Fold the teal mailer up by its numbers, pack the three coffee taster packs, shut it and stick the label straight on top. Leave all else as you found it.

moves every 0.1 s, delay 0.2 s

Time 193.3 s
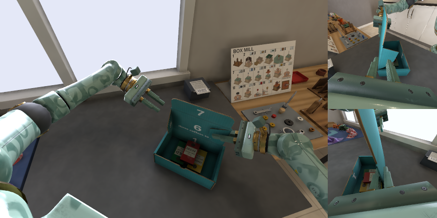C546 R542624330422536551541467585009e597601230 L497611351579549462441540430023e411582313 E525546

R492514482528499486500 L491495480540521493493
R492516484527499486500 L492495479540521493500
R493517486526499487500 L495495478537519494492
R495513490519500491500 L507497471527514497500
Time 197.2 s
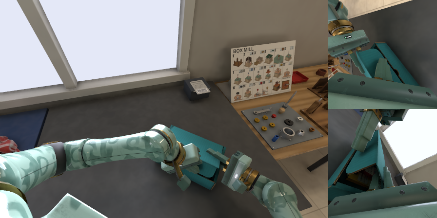C546 R537634320432516572518409537009e580617208 L527636303557582501418557498000e424604299 E525546

L488479516
R498510496502499498505 L492486531
L496498534
R498509495501499499512 L496508531500500500500
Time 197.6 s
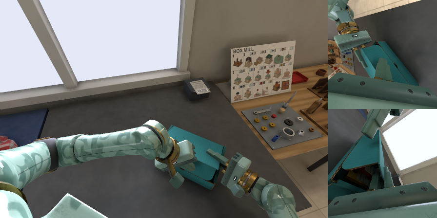C546 R537634319432514572514406531010e578618208 L522629304557582502418557498000e420601302 E525546

L498509523
R501501495
R513498484500498499497
R526495472
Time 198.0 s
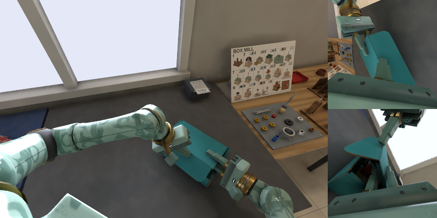C546 R536637318433514573514406530023e577618206 L520630316557582501418557498000e418597305 E525546

R532493466
R533491468 L500501499
R530484479 L499504499
R529477491501500500507 L499507498
